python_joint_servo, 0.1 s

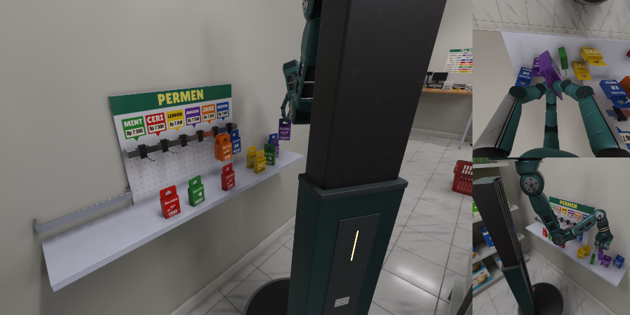R joints 12 15 114 -25 -105 -115, 484 -97 247, 24 20 -95, -12 98 17, 2, tips 0 -9 152, 10 6 153, -7 4 152. Torso joints 843. Base. Camera -556 385 508, 90 -19 -38, -21 -98 -3
arm.servo_j([0.213, 0.269, 1.997, -0.440, -1.840, -2.000])
arm.gripper.move(0.002)
arm.move_thumb(0.000, -0.009, 0.152)
arm.move_index(0.010, 0.006, 0.153)
arm.move_middle(-0.007, 0.004, 0.152)
torso.move(0.843)
base.move(0.000, 0.000, 0.000)

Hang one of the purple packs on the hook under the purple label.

arm.servo_j([0.152, 0.141, 2.221, -0.392, -1.889, -2.114])
arm.gripper.move(0.000)
arm.move_thumb(0.000, -0.005, 0.150)
arm.move_index(0.003, 0.001, 0.149)
arm.move_middle(-0.002, 0.001, 0.150)
